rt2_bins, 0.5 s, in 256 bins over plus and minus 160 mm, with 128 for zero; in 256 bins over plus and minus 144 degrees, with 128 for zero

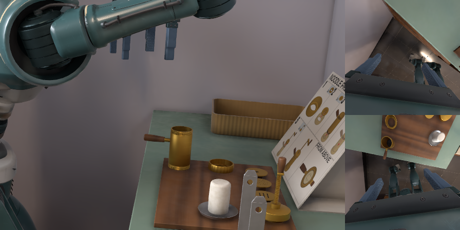R 348 -57 1133, 0 0 -100, 0 -100 0, 110. L 415 424 1049, 0 0 -100, 0 -100 0, 110. Base. Camera -181 -1300 1328, 41 88 -25, 91 -40 7

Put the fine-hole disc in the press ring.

0 135 124 120 128 128 126 74 128 128 128 128 128 128 0 128 128 128
